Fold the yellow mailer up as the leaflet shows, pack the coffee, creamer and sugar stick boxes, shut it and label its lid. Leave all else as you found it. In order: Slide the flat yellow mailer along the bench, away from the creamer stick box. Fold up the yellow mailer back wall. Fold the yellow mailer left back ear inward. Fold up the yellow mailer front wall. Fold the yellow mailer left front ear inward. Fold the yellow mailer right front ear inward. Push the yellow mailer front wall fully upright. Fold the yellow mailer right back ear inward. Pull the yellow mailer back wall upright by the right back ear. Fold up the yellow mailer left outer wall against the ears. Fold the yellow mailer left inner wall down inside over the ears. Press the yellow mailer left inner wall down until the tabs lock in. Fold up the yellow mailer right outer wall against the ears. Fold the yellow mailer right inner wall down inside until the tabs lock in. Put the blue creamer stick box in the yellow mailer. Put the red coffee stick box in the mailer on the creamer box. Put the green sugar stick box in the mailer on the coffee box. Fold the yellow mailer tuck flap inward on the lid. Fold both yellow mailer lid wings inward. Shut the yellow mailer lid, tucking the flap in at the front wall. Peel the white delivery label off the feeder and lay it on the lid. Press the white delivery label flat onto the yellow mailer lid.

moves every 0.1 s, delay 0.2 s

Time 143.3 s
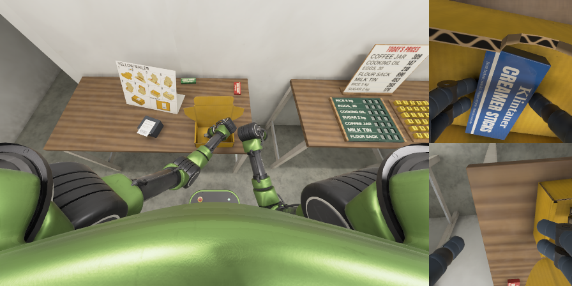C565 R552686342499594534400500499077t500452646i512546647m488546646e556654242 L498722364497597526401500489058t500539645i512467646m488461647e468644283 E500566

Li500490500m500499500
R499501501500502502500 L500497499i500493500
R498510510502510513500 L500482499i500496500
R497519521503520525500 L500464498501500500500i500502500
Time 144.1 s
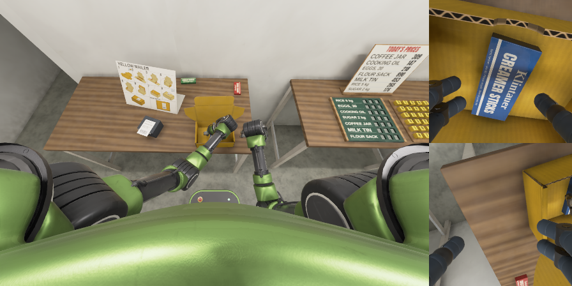C566 R551691349484591538404476517077t500452646i512546647m488546646e554654247 L498712363497596527401500490074t500545645i512452646m488456647e467646280 E500566

R516503532502534536500 L469461483507504499500
R521499531501535535500 L454474482504504499500
R526495531500535535500 L443483482501504500500
R531492529500535535500 L439486481500504501500
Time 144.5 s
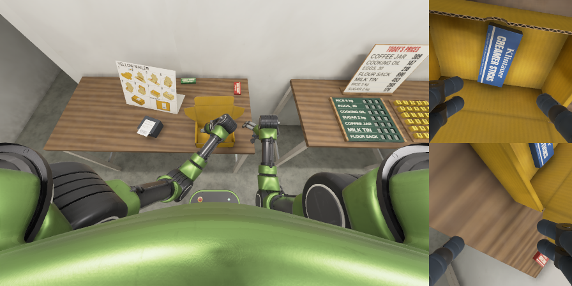C565 R554695361465578552437439548077t500452646i512546647m488546646e554654255 L494695359500592538400503493076t500547645i512453646m488454647e459651270 E500566

R536488527499535535500 L438487482500504501500
R542485524499535535500 L439487481500503501500
R547482521498534535500 L439486481500503501500
R552480518498533536500 L440486481499503501500
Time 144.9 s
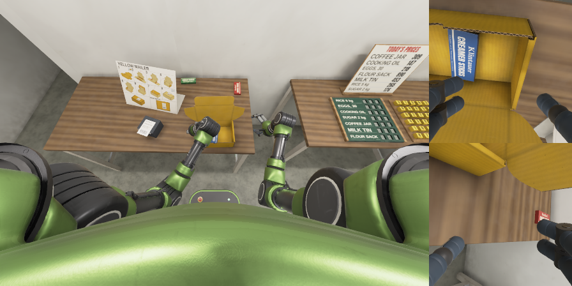C566 R564693372460562568491424564077t500452646i512546647m488546646e558653263 L474689353502592539400503498077t500548645i512453646m488454647e449654257 E500566

R556478514498532537500 L439486481499503501500
R556477511498530535500 L443487482499503501500
R540483506499521525500 L460491487
R521490502 L479495493
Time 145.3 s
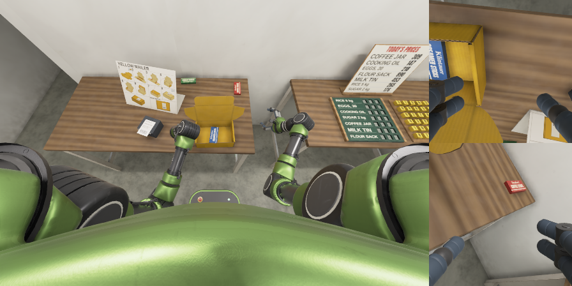C565 R581686379467548581548434558077t500452646i512546647m488546646e565652269 L453685347504593538400503502077t500548645i512453646m488454647e443654246 E500566

R506496500500504504500
L498500499
hold
hold
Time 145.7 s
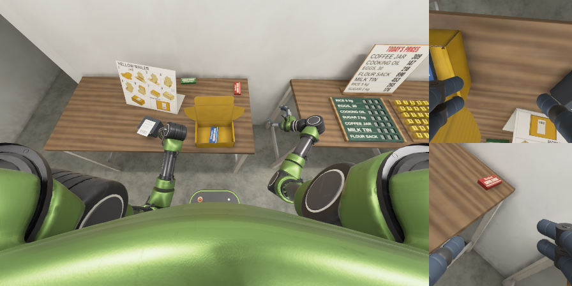C565 R592682381473542586571449548077t500452646i512546647m488546646e569650271 L443682344504593537400502504077t500548645i512453646m488454647e442654241 E500566

hold
hold
R498499499 L498500498
hold
hold
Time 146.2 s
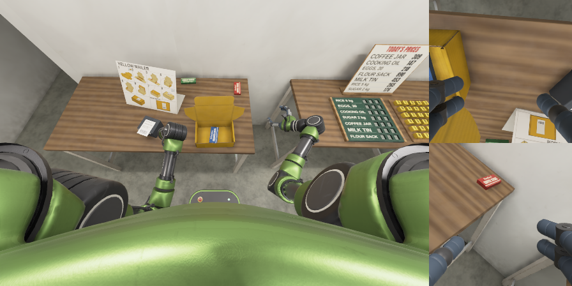C565 R592682381473543586571448547077t500452646i512546647m488546646e569651271 L443683344503593537400502504077t500548645i512453646m488454647e442654241 E500566

hold
L499500499
B504500504
B513499514
B524498526
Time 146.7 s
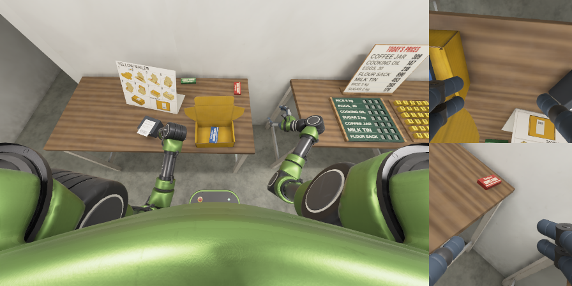C565 R591682381473543586571448547077t500452646i512546647m488546646e569651271 L442683343503593537400502504077t500548645i512453646m488454647e442654240 E500566

B535498537
B544499546
B550499554
B554498559
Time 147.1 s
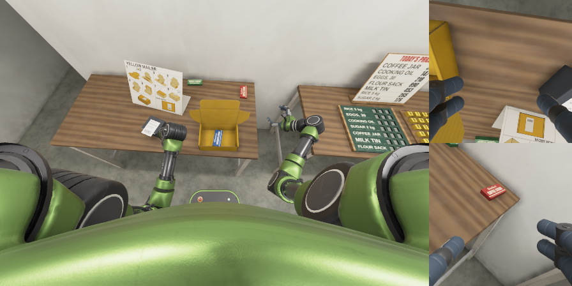C565 R591681382473542587571448547077t500452646i512546647m488546646e569651273 L442682345503593538400502504077t500548645i512453646m488454647e442654243 E500566

B556498560
B555499559
B551499556
B545499550
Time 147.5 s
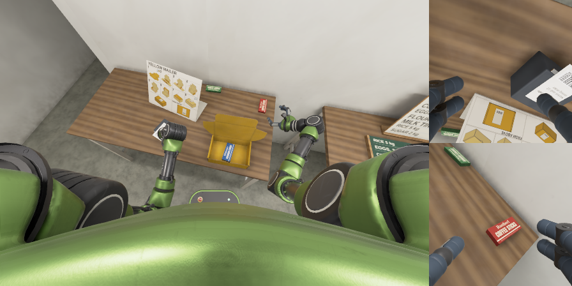C566 R591682381473543586571449548077t500452646i512546647m488546646e569651271 L442683343503593537400502504077t500548645i512453646m488454647e441654240 E500566

B537498540
B527499530
B516499518
hold
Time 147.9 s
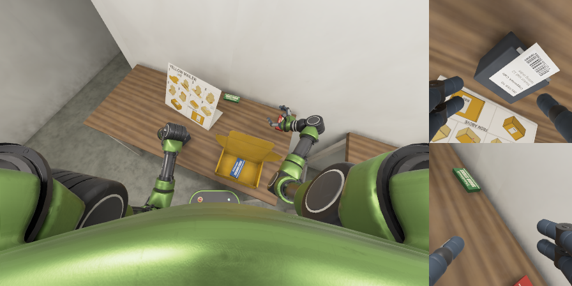C566 R591682380473543586571449548077t500452646i512546647m488546646e569651269 L442683342504593537400502504077t500548645i512453646m488454647e442654238 E500566

hold
hold
hold
hold
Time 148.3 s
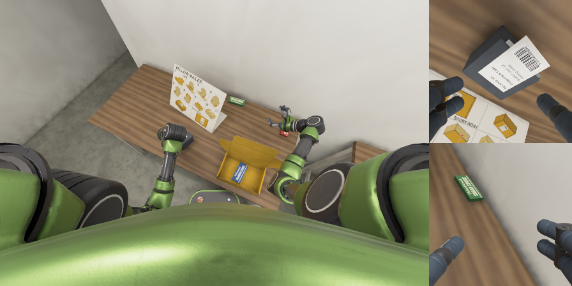C566 R592682380473543586571448547077t500452646i512546647m488546646e569651269 L442683342504593537400502504077t500548645i512453646m488454647e442654239 E500566

hold
R499500500
hold
hold
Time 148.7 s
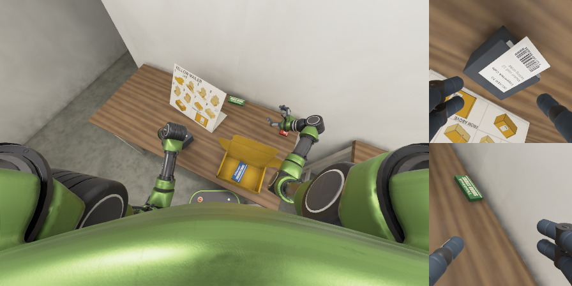C566 R591682381473543586571449548077t500452646i512546647m488546646e569651271 L442683344503593537400502504077t500548645i512453646m488454647e442654240 E500566

R511503501492511504500t500501500i500499500m500499500
R522509506483522509500t500505500i500496500m500495500
R531513509477530513500t500502500i500498500m500498500
R534514509475533514500t500500499i500500501m500500501
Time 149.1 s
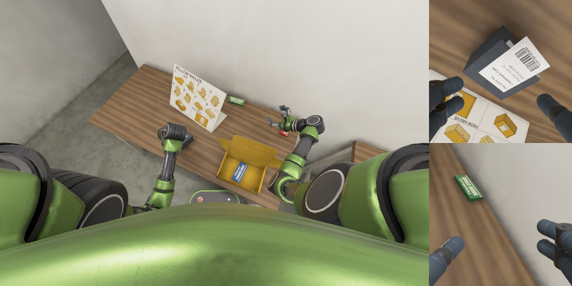C565 R592682381475544586573450546077t500452646i512546647m488546646e569651271 L442683343503593537400502504077t500548645i512453646m488454647e442654240 E500566

R534513509474534514500t500498500i500501500m500502500
R534513508474534513500i500501500
R534513508474533513500
R535514509475533513500
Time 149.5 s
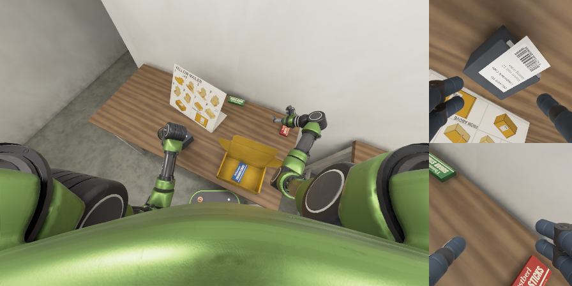C566 R604688384497566575593474526074t500454645i512545647m488545647e573648276 L442683343503593537400502504077t500548645i512453646m488454647e442654240 E500566

R535514510475533514500
R535514510474534514500
R536514510474534513500
R534512509476532512500
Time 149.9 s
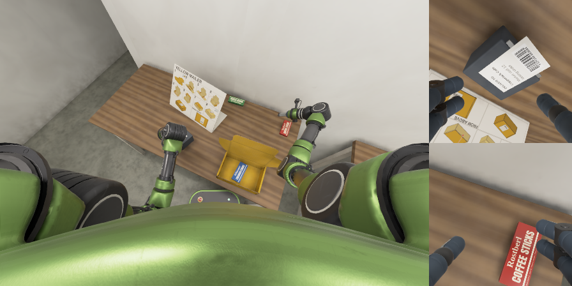C565 R617693387510586550599493492075t500453646i512545647m488546647e580643287 L442683343503593537400502504077t500548645i512453646m488454647e442654240 E500566

R523508505483522508500
R511503502491512504500
hold
R499498498
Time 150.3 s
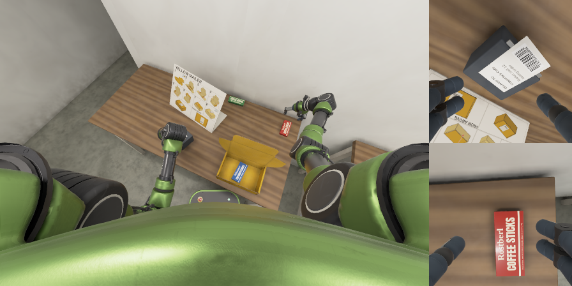C566 R628698390509598520591500458075t500453646i512545647m488546646e590629301 L442683343503593537400502504077t500548645i512453646m488454647e441654240 E500566

hold
hold
R497514491502499500500t500502500i500499500m500498500
R495529483503499499500t500505500i500496500m500495500
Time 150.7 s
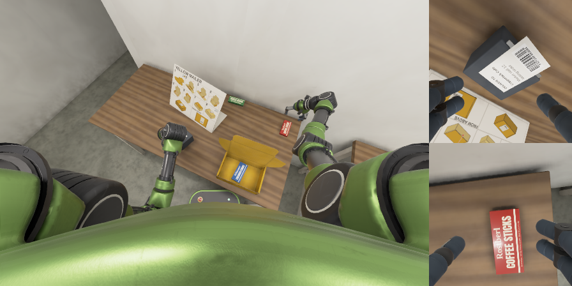C566 R629699390509598517589500454075t500453646i512545647m488546646e591628303 L442683343503593537400502504077t500548645i512453646m488454647e442654240 E500566

R493540475504499499500t500501500i500499500m500498500
R493541475504500498500
R494536481504500498500t500499500m500501500
R495531488
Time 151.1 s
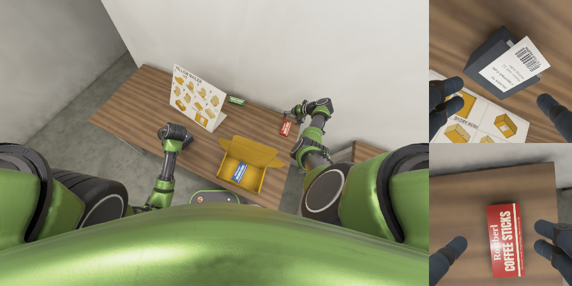C566 R628707386509598519589500455070t500456646i512543647m488543646e589632298 L442683343503593537400502504077t500548645i512453646m488454647e442654240 E500566

R496526493502500499500m500501500 L499500500
R497523496t500504500i500496500m500496500
R498515497t500505500i500495500m500495500
R499507498m500495500
